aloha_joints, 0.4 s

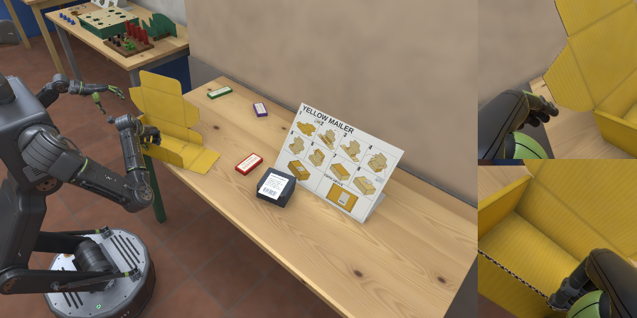R joints 32 21 -52 119 19 -89 38, 420 -23 855, 0 0 -100, 92 39 0, 0, tips 16 27 123, 20 39 121, 4 40 122, -12 46 122, -28 49 109. L joints -11 38 12 140 43 -65 25, 399 238 947, 31 -32 -89, -94 6 -35, 91, tips 15 6 124, 21 -100 125, 4 -101 125, -12 -101 122, -28 -100 104. Torso joints 417. Base. Camera -10 -1101 1808, 48 54 -69, 75 -66 0
[-0.193, 0.665, 0.211, 2.451, 0.756, -1.127, 0.440, 0.95, 0.015, 0.006, 0.124, 0.021, -0.100, 0.125, 0.004, -0.101, 0.125, -0.012, -0.101, 0.122, -0.028, -0.100, 0.104, 0.566, 0.365, -0.901, 2.076, 0.329, -1.560, 0.665, 0.00, 0.016, 0.027, 0.123, 0.020, 0.039, 0.121, 0.004, 0.040, 0.122, -0.012, 0.046, 0.122, -0.028, 0.049, 0.109, 0.417, 0.000, 0.000, 0.000]

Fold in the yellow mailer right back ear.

[-0.193, 0.665, 0.211, 2.451, 0.756, -1.127, 0.440, 0.95, 0.015, 0.006, 0.124, 0.021, -0.100, 0.125, 0.004, -0.100, 0.125, -0.012, -0.102, 0.121, -0.028, -0.101, 0.104, 0.544, 0.314, -0.931, 2.102, 0.216, -1.655, 0.769, 0.00, 0.018, 0.044, 0.118, 0.018, 0.026, 0.113, 0.005, 0.039, 0.122, -0.012, 0.046, 0.122, -0.028, 0.049, 0.109, 0.417, 0.000, 0.000, 0.000]
